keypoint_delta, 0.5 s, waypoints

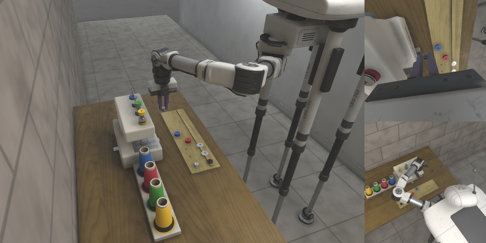R -80 618 976, 0 100 0, 94 0 33, 14. Base. Camera 775, 0 58 81, 100 0 0

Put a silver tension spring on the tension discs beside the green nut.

R433410479513500504487500495 B500500500
